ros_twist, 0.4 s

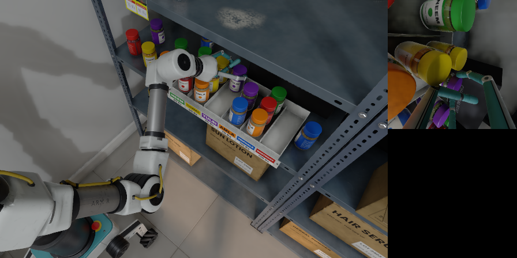R 792 -212 882, 79 -23 -56, 45 -40 80, 65, tips 0 54 154, 17 9 200, -39 22 200. Base. Camera 183 -520 1573, 40 33 -85, 63 -77 0

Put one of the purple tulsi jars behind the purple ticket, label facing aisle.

twist: {linear: {x: 0.000, y: 0.000, z: 0.000}, angular: {x: 0.00, y: 0.00, z: 0.00}}
gripper: {position: 0.065}
thumb: {thumb_x: 0.000, thumb_y: 0.000, thumb_z: 0.000}
index: {index_x: 0.047, index_y: 0.010, index_z: 0.009}
middle: {middle_x: -0.062, middle_y: 0.025, middle_z: 0.005}
cmd_vel: {linear: {x: 0.000, y: 0.000}, angular: {z: 0.000}}
